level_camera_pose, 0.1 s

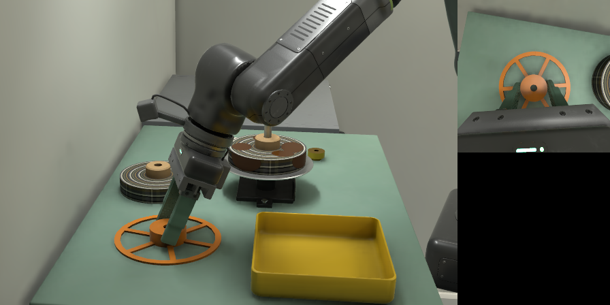R -76 421 849, -37 92 -8, -20 0 98, 50. Camera 441, 1 34 94, 100 -2 0
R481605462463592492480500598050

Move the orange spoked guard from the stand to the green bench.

R481605462463592492480500598062
